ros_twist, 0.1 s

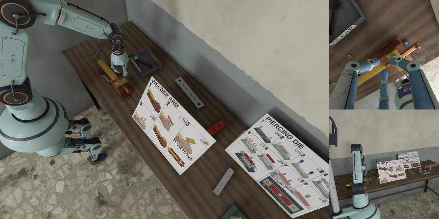R 454 -70 132, 0 0 -100, -91 -42 0, 26, tips 0 -21 146, 19 10 146, -19 11 147. Base. Camera 213 -737 930, 32 36 -88, 81 -59 6

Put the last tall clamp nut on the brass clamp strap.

twist: {linear: {x: 0.059, y: 0.139, z: 0.000}, angular: {x: 0.04, y: -0.02, z: 2.02}}
gripper: {position: 0.027}
thumb: {thumb_x: 0.000, thumb_y: 0.000, thumb_z: 0.000}
index: {index_x: 0.000, index_y: 0.000, index_z: 0.000}
middle: {middle_x: 0.000, middle_y: 0.000, middle_z: 0.000}
cmd_vel: {linear: {x: 0.000, y: 0.000}, angular: {z: 0.00}}
